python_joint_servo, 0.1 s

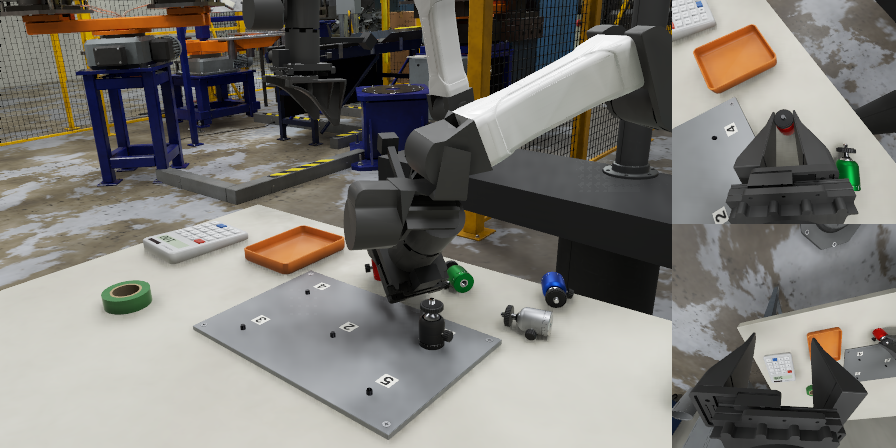R joints -10 12 89 74 90 1, 357 -350 181, 7 -1 -100, 19 98 0, 75. L joints 27 71 42 61 44 103, 479 -80 47, -26 -68 -69, -95 31 5, 24. Camera 973 473 354, -57 -75 -34, -78 62 -5
right.servo_j([-0.172, 0.215, 1.559, 1.300, 1.568, 0.016])
right.gripper.move(0.075)
left.servo_j([0.464, 1.237, 0.733, 1.064, 0.768, 1.790])
left.gripper.move(0.024)

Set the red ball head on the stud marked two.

left.servo_j([0.464, 1.233, 0.753, 1.050, 0.767, 1.794])
left.gripper.move(0.044)
